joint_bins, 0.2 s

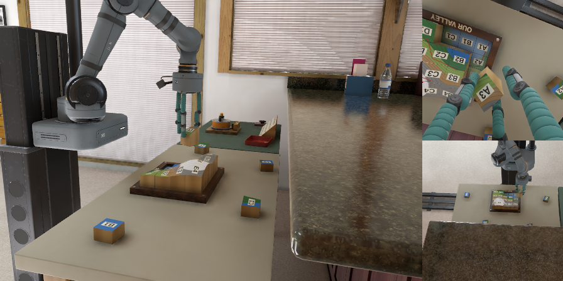R joints 48 -88 15 110 -18 65 -39, 410 87 135, 0 0 -100, -88 48 0, 51. Torso joints 677. Base. Camera 726 -951 361, -21 95 -23, 97 22 4

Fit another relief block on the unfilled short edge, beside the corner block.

131 130 132 122 126 131 196 25 127 128 128 128
